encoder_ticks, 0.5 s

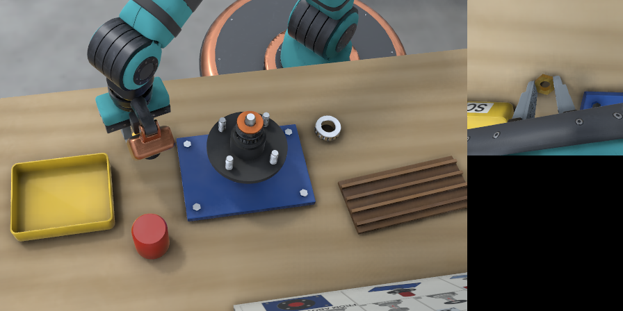R joints 47 3 112 0 65 -66, 464 -438 15, 0 0 -100, -32 95 0, 27. Base. Camera 1027 -364 909, -49 9 -87, 10 99 4
2586,2082,3322,2046,2785,1296,27,0,0,2048

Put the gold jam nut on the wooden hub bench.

2585,2083,3324,2046,2782,1297,52,0,0,2048
